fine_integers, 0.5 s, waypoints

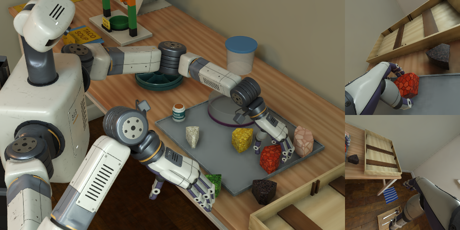R 437 -331 334, 0 0 -100, 100 0 0, 96, tips 15 -12 123, 21 106 124, 4 106 125, -13 107 122, -28 104 102. L 678 159 52, 0 0 -100, -94 35 0, 70, tips 15 -4 125, 24 -89 125, 6 -90 125, -10 -40 67, -21 -39 60. Base. Camera 507 -1153 1156, -8 80 -59, 100 10 -1
43731,-33084,33370,-22211,-22217,-3,9600,1494,-1204,12306,2111,10565,12424,395,10633,12532,-1254,10669,12162,-2814,10437,10222,67812,15906,5165,17923,-25793,53,7048,1507,-395,12456,2354,-8936,12541,612,-8950,12534,-962,-4038,6662,-2139,-3907,6004,0,0,0

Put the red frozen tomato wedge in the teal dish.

43720,-33105,33343,-22211,-22214,-2,9600,1492,-1200,12307,2112,10562,12425,393,10631,12533,-1256,10666,12164,-2814,10435,10224,67780,15876,5080,17899,-25830,104,6046,1507,-795,12456,2352,-8334,12542,611,-8355,12538,-963,-4040,6672,-2094,-3904,5951,-10,-11,1
